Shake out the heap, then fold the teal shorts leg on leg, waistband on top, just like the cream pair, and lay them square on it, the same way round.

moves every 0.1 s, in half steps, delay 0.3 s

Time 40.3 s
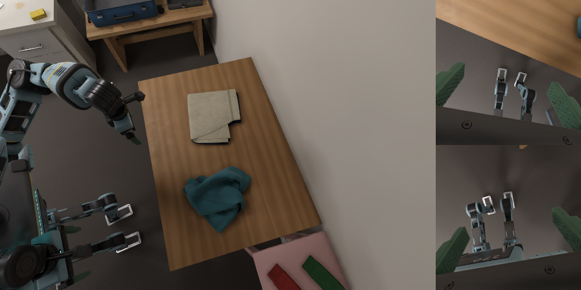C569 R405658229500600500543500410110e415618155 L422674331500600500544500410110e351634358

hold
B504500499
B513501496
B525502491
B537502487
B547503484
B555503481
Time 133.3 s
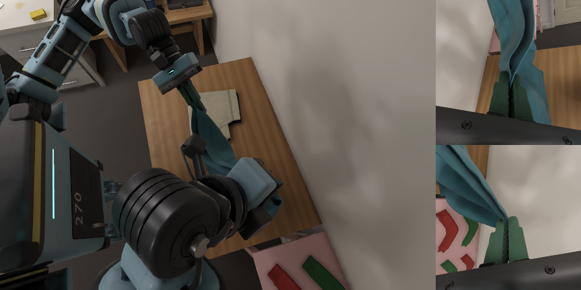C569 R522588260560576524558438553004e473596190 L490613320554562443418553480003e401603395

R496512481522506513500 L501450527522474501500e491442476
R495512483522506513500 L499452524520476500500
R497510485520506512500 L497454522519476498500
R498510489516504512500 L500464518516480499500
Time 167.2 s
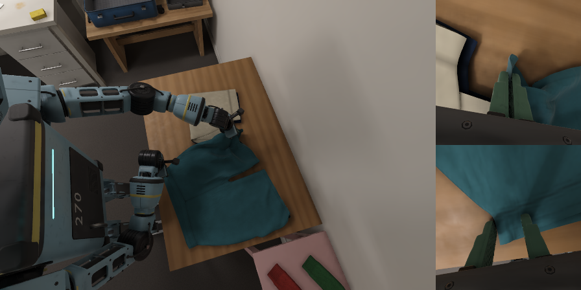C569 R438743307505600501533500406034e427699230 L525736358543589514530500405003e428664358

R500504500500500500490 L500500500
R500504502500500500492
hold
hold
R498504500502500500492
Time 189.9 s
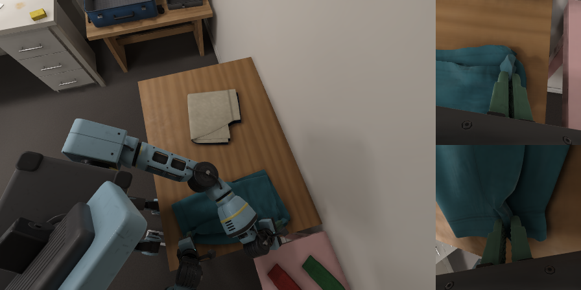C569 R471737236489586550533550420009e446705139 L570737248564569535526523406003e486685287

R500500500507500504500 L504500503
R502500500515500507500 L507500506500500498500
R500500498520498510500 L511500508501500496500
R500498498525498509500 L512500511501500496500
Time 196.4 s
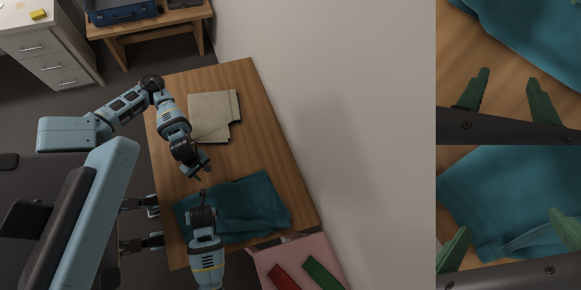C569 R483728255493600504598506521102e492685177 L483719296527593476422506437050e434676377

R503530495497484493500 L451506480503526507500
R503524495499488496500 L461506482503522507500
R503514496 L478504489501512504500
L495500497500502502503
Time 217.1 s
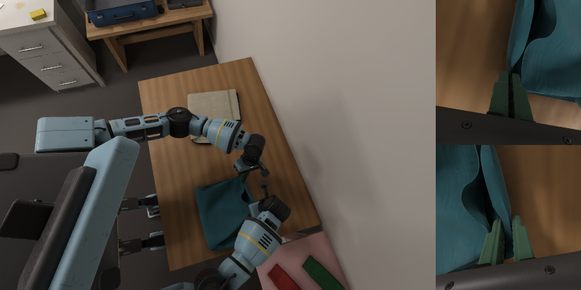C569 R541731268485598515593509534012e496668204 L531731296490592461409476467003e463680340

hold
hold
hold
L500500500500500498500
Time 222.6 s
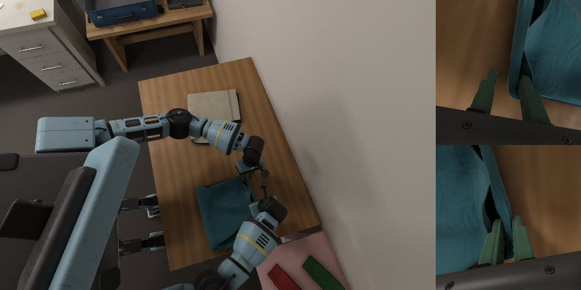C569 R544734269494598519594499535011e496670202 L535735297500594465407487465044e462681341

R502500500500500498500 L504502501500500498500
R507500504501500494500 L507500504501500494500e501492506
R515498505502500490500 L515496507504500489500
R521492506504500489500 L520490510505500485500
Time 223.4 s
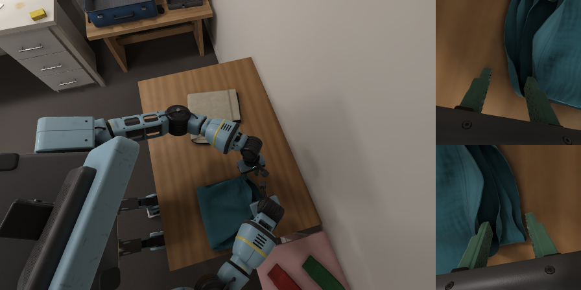C569 R550733271507597523593485534045e497670199 L540734300514594470406503465045e461679344

R520458500505500485503 L518456512506500481505
R517454497505500487500 L514456511506500483500
R513460497504500491500 L511462508505500487500
R509476498501500494500 L505476505
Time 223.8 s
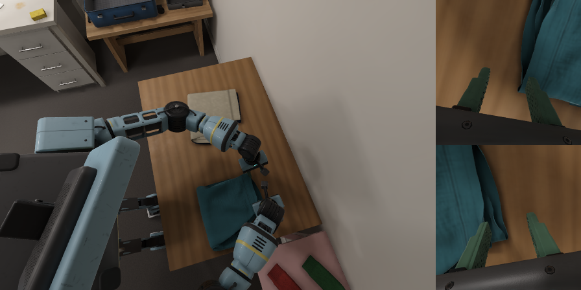C569 R555726272520594528590471533050e498666195 L546726303531592476409522466050e459677348

L502490500500500498500
hold
hold
R481494486500500502504 L481494492502500500503
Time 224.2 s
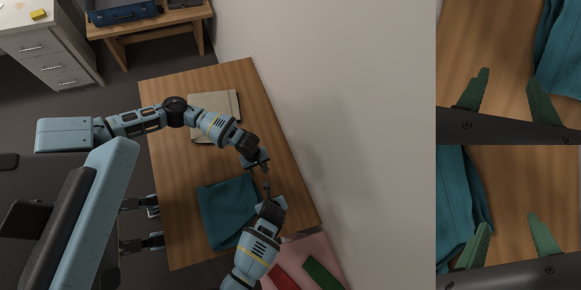C569 R557720271525592529588466533050e498663193 L547721304536591478410528466050e459675350

R461488469499502504508 L461486484502500502508
R446482456497504504500 L442482476503502505500
R434482452497504505506e498478430 L433482470503502505506e484492525
R427484448497504505500 L423486468503502505500
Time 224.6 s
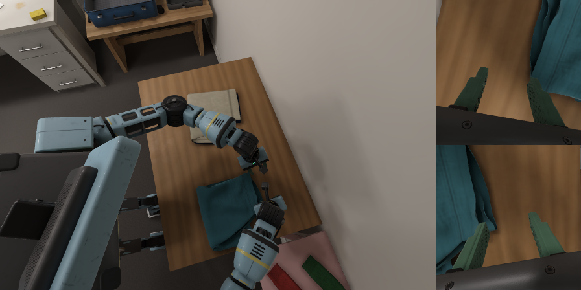C569 R553719268524593529589467532058e499662187 L543719302536591479410528467058e458675353

R422488445494504507506 L417488466503502507506
R418494444494504507500 L414494464503504507500
R417494446494504507503 L416496464503504507503
R415500450496504507500e484490441 L414502464503502507500
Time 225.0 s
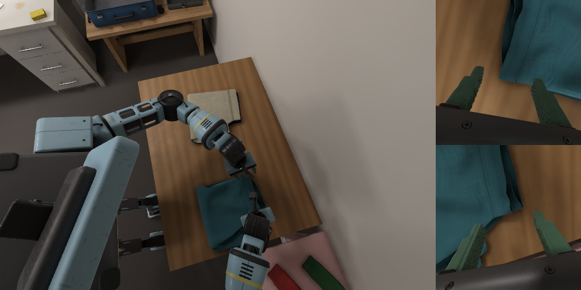C569 R535715255521595525591472530070e497659171 L524716294531593481408525469070e454675358

R414504451496502507503e483492445 L414508464503502507503
R414512451496502507500e480500449 L412514463503502507500e495506503
R414518451496502507503e479504453 L412518463503502507503
R417520456496502507500 L417522466503502505500
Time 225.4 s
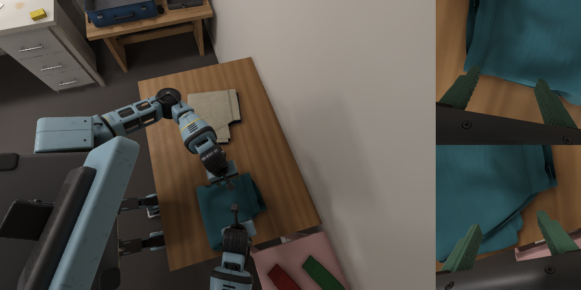C569 R517716244518596522593476528076e494657158 L505717286527595483407521471076e452676360

R424524462496502507500 L423526470503502505500
R437522469497502505500 L436524474501502504500
R450518473497502505500 L449520481501502504500
R472512486 L471512490
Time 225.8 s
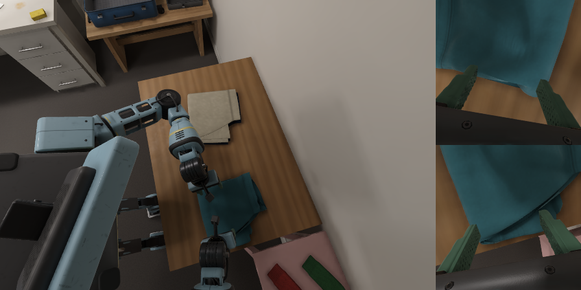C569 R500720234514597519594481527079e489659148 L488721279524596484406519473079e451679360

L491504496
hold
R500500500
R500502500 L500502500
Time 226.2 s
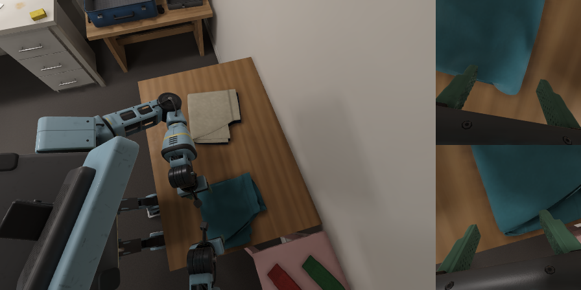C569 R494723232513598518595483526079e488660145 L482723277522596485405518474079e450682359

R500510500 L498512498502500500500
R498522500498500500494 L495524493504500501494
R498534500 L494532491506498501500
R498540500498502498495 L492538488505498503494
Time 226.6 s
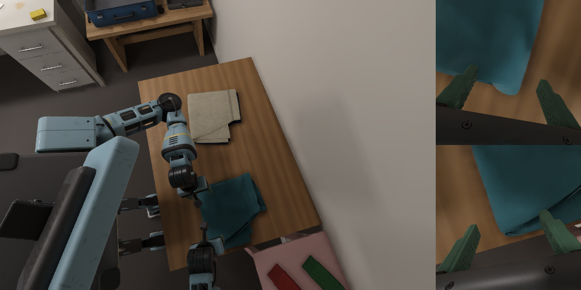C569 R494724232512598518595483527079e488661145 L482725277522596486405518474079e451682358

R498540502498502498500e504514509 L492542488505498503500
R496540501 L492540488506500501497
R498534500498500500500 L494536491506500501500
R498526500496500499500 L495528493
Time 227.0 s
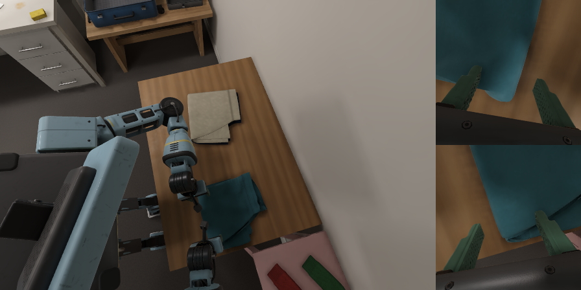C569 R494732232513598516595483526069e488665147 L480733274520597490405517473069e452687355

R498514500 L497516495502500500500
R498506500500500500497 L498504500
hold
hold
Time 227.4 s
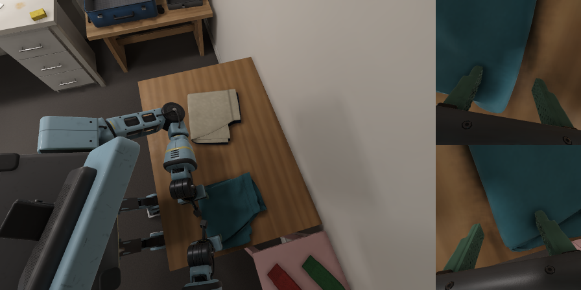C569 R493737232514598515595483526069e489667149 L479739273520598493405517474066e452690352

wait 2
L500502500
R502502500 L502504500
R502506500 L502506500
R500506502 L500506498
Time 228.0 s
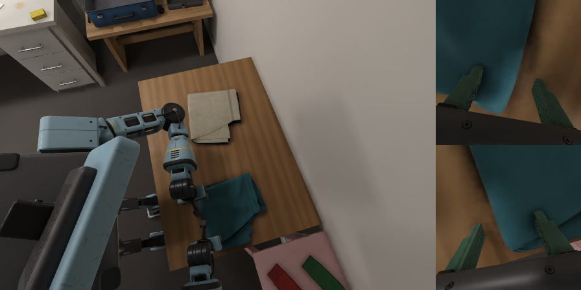C569 R493737232514598515595483526066e489667148 L479739273520598493405517474066e452690352

R500506502 L500506498
R500506500 L500506498
R500506500 L502508500
R502506500 L502508500
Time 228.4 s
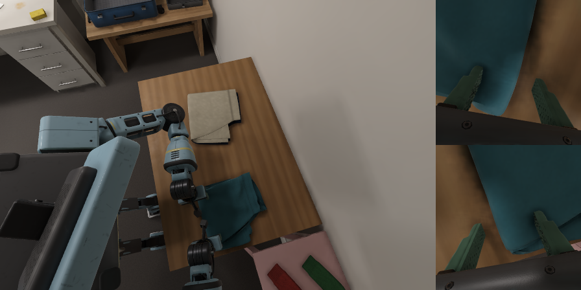C569 R494739232514598515595483526066e489668149 L480740273520598493405517474066e452690352

R502506500 L500506500
R500506500 L500506500
R500506502
L502502500
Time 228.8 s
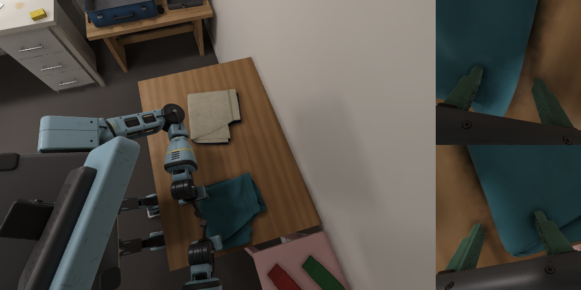C569 R494740232514598515595483526066e489669149 L480741273520598493405517474066e451691351

R500500500
hold
hold
R500502500 L500502500
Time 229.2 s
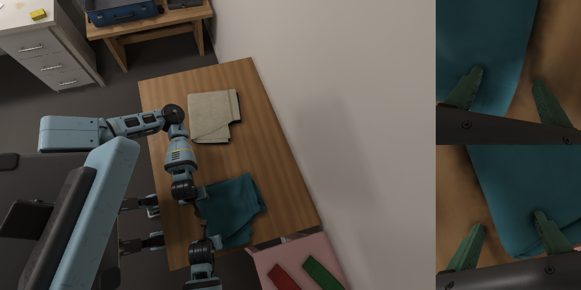C569 R494741232514598515595483526066e489669149 L480742273520598493405517474066e451691351

R502504500 L500504498
R502506500 L500506498
R500506502 L502506500
R500506502 L502506500
R502506500 L502506500
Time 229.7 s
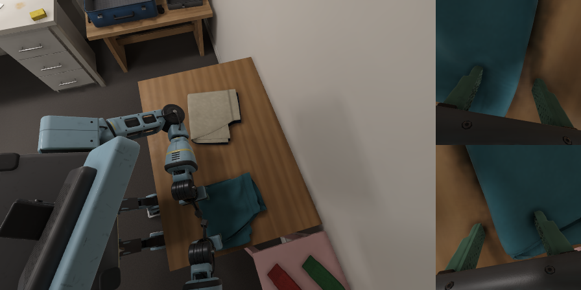C569 R494741232514598515595483526066e489670149 L480743273520598493405517474066e451692351

L500506498
L500508498
hold
L500506498
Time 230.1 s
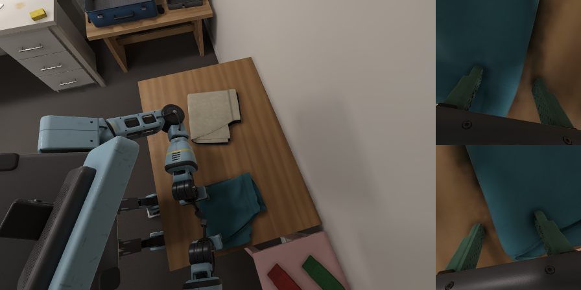C569 R494742233513598515595483526066e489670150 L480743273520598493405517474066e451692351

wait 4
R504506501500500500492 L502506498500498500492
R506506501 L506508501499498504500
R510506502500500500484 L510506502498498502484
R511504504 L514504503
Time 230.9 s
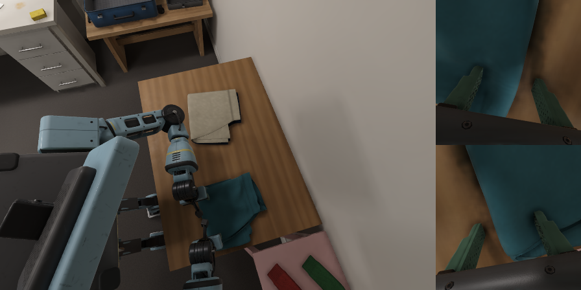C569 R494742233513598515595483526066e489670150 L480744273519598493405517474066e451692351

R511502504500500498490 L512502502500500498491
R511502504501500494500 L514502503501500494500
R512502502502500492490 L510502502502500492490
R510502502502500490500 L509502504502500490500
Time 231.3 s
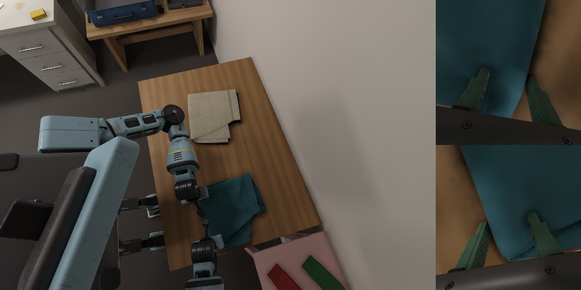C569 R496742233512598514595484526043e489670150 L482744273518598492405515473043e451692351

R510504502504500489492 L509504504502500490492
R510502502505500487500 L510502502504500489500
R510502502503502486492 L509502504505500485490
R510504502504502482500 L509502504506500483500
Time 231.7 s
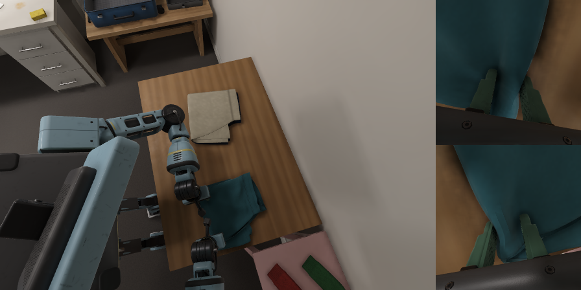C569 R498742234519597516594478526025e489670150 L484744273524597494406522474026e451692351

R508504502504500482491 L509506504506498483492
R508502500503500484491 L507504504503498484492
R506506499502500490494 L504506503502500490494
R504506499501500496494 L502504502503500496494
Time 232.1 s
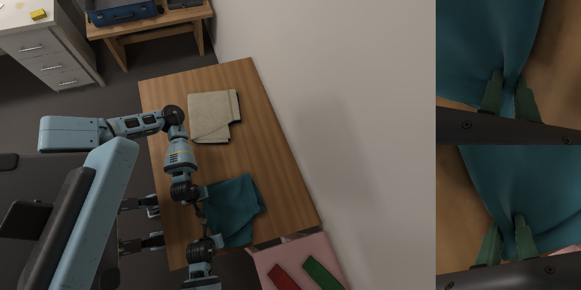C569 R499742234530594519591466525014e488672149 L486744274535593497409533475012e451692351

R502506498500500500494 L502506502502500500495
hold
hold
hold
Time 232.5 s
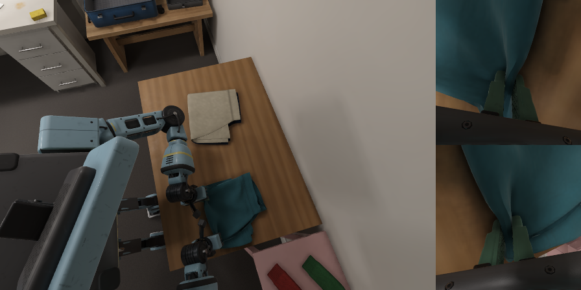C569 R500741235536591521588460524011e488673149 L487743274541591498412540475011e451693350

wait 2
R504492499500502500500 L504492503
R508478500500502498500 L507478506502500498500
R512466500 L511466504
R516456503501500496500 L514456503501500496500
R517450506 L515450505
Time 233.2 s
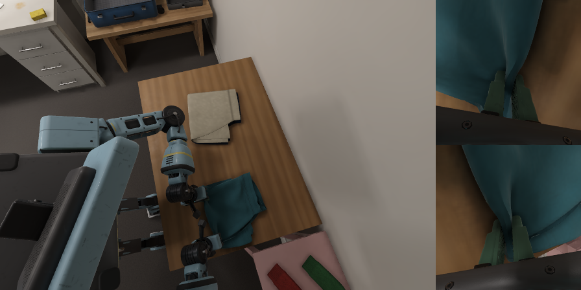C569 R501739235536591521588460524011e488672148 L487741274542591499412540476010e452692351

R521450506 L519450506
R525450505 L525450507
R529452506e507466506 L527452508
R529456508 L529454508
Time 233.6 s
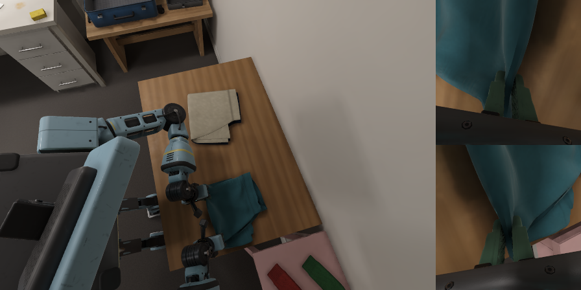C569 R505729236538590521588458524011e489667148 L491731275543590499413542476010e454687351

R529460508 L529460508
R527466508 L525468507e510472502
R521474506 L521474506
R512486502 L511486504
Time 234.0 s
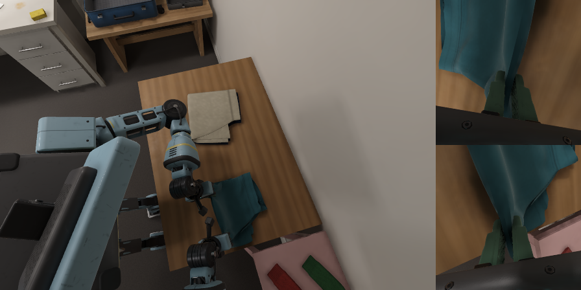C569 R510720237538590521588458524011e490660149 L497722277543590499413542475010e456681352

L504496501
L500500500
hold
R500500500
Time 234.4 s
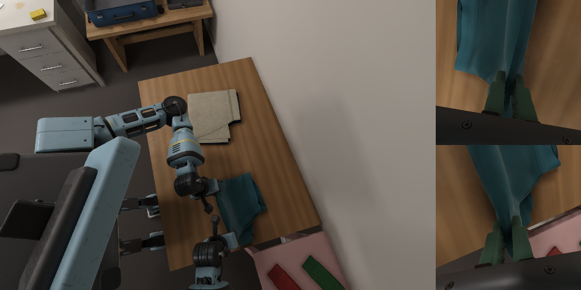C569 R514716238538590521588458524011e490659150 L500718278543590499413542475010e457678352

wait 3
R510488502 L507488504
R519474506 L519474506
R529462508500500502500 L527462508502502502500
R533456509 L533456509
R539450510 L537450510500500502500
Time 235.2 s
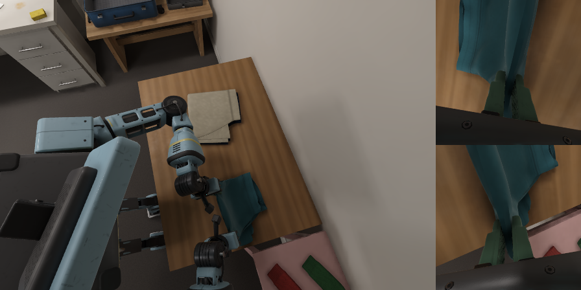C569 R516713239538590521588458524011e491657150 L502715278543590499413542476010e458676352

R541448511498500502500 L539446510
R543446511e508466522 L539446510500500502500
R541448511500500502500 L540448512
R543448511 L542448513500500502500
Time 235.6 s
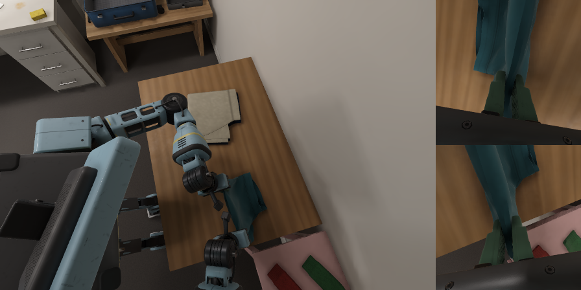C569 R525701241536591520588460525011e492652154 L511703281542591499412540476010e460670351

R545450511500502502500 L543450511499500504500
R547448512499502504500 L545448511499500504500
R546448514499500504500 L546450514
R545450511499500504500 L544450513500500502500
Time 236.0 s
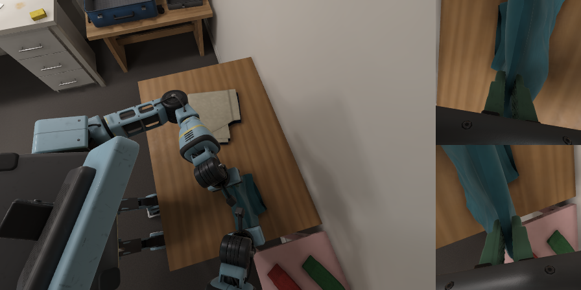C569 R533691244534592520589461524011e494647158 L519693283539592498411538476010e462663349

R543450511499500504500 L542448513499500504500
R539446510 L537446510499500504500
R531444508498500502500 L531444508499500504500
R523442505497500504500e501466533 L523444507499500504500
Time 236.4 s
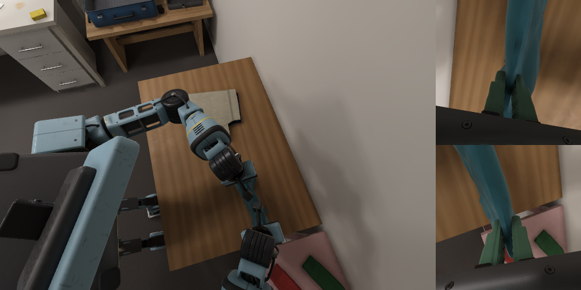C569 R543680246531593519590465524011e496642166 L529682286537593498410535475010e465656345

R518446504499500504500e500468529 L517444506499500504500
R514452503500500502500e497474524 L512452502e500478488
R510462502500500502500 L508462502500500502500e503472486
R504480501 L504480501
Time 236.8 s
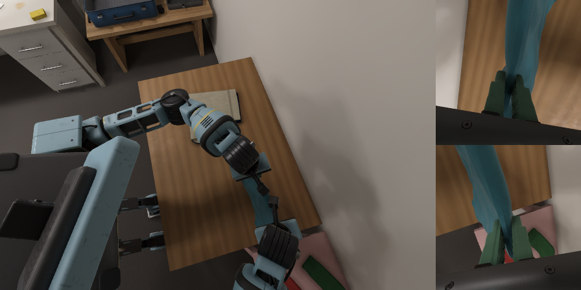C569 R549666248528594518591468525011e496636173 L535668287534594497409532475010e467648340

R502486500 L502486500
hold
hold
hold
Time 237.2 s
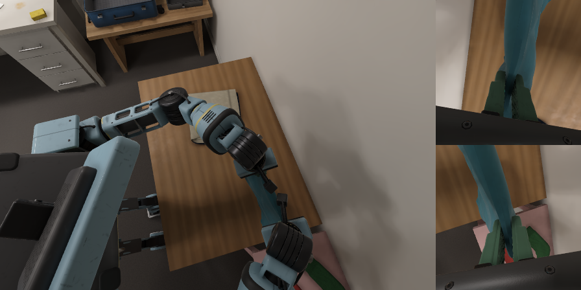C569 R550663248527595518592469525011e496632176 L536665287533594497408531475010e467644337

hold
L498498502
hold
hold
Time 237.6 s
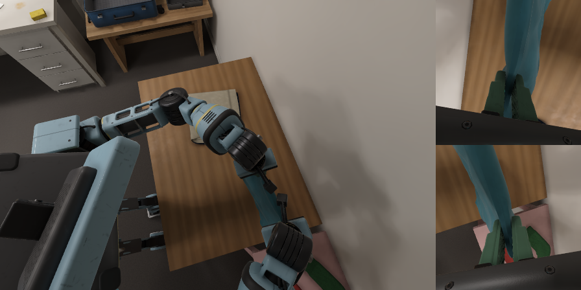C569 R550663248527595518592469525011e496632176 L536665287533594497408531475010e467644338

hold
hold
hold
hold
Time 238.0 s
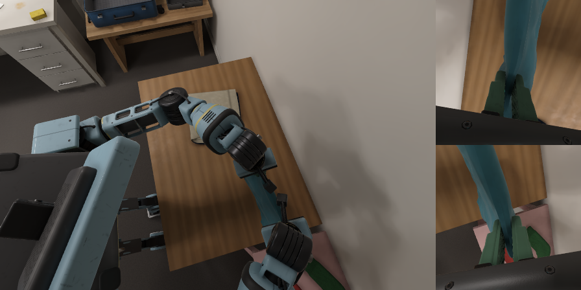C569 R550663248527594518592469525011e496632176 L536665288533594497408531475010e467644338

hold
hold
B500502500
B500506500
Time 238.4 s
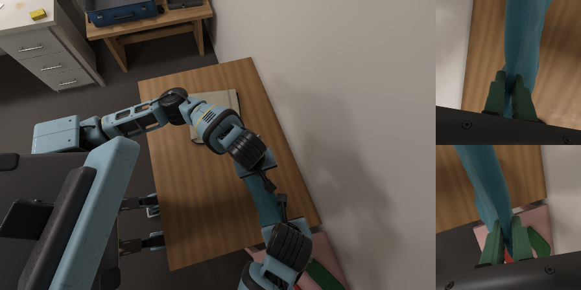C569 R550663248527595518592469525011e496632176 L536665288533594497408531475010e467644338

B500509499
B500512499
B500515499
B500518499
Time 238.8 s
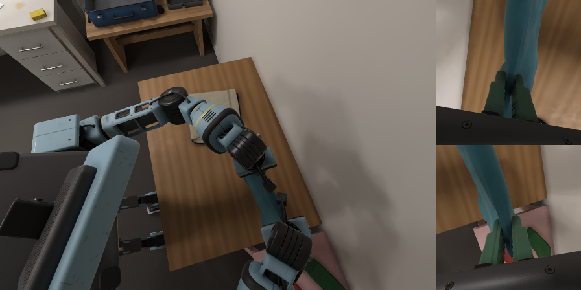C569 R549663251527594518592469525011e495632178 L536665290533594497408531475010e467644340

B500521498
B500523498
B500525498
B500528498
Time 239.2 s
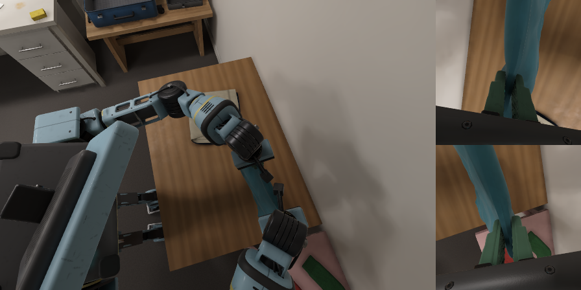C569 R548663258527594518592469525011e493632185 L534665297533594496408531476010e466644347

B500530497
B500532497
B499533498
B499535498
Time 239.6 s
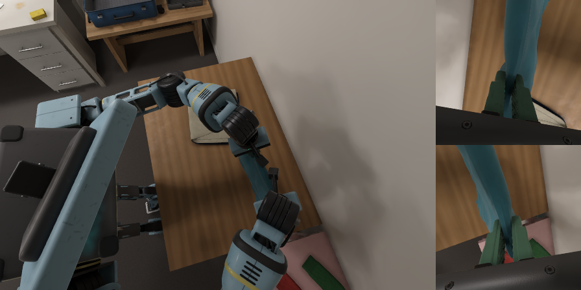C569 R545663268527594518592469524011e490632196 L532665307533594496408531476010e464644358

B500536497
L500498502 B500537496
B500538497
B500539497
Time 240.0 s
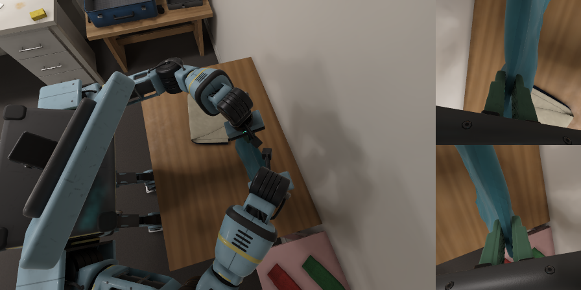C569 R542663281528594518592469523011e486632210 L529665321533594496408531477010e461644372

B500539497
B500539497
B500539497
B500539497
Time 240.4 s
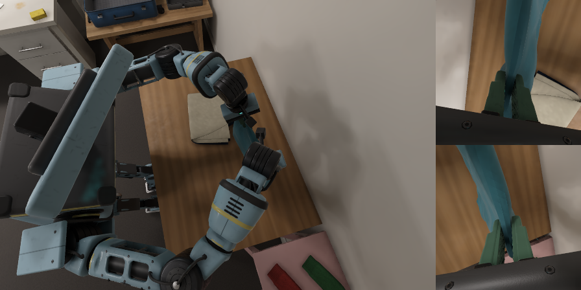C569 R539663296528594517592469522011e482632225 L526665336533594496408531478010e459644388

B500538497
B500537497
B500535497
B500534497
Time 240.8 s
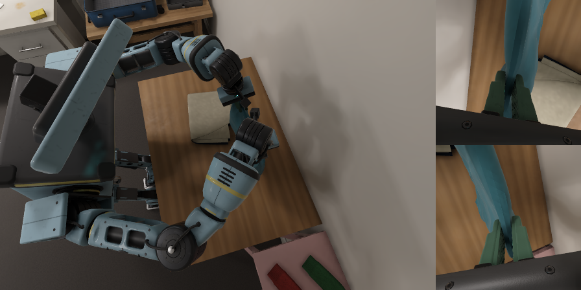C569 R536663312528595517593469522011e479632241 L524665352533594495407531479010e457644404

B500532497
B499531498
B499529498
B500527498
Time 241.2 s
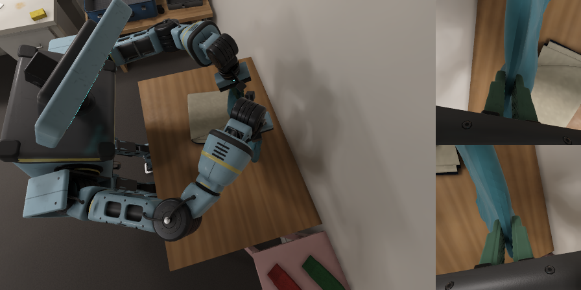C569 R533663327528595517593469521011e475632255 L521665367533594495407531479010e455644418

B500524498
B500521498
B500519498
B500516499
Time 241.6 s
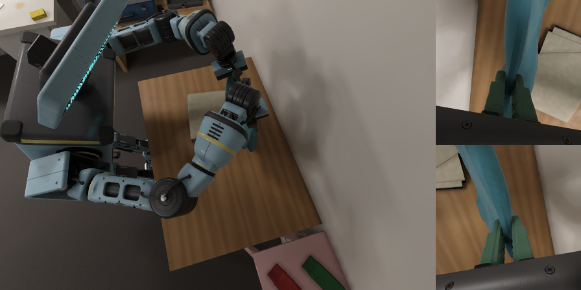C569 R531663336528595517593469520011e473632266 L519665376533594495407531480010e453644430

B500513499
B500510499
B500507499
B500504500
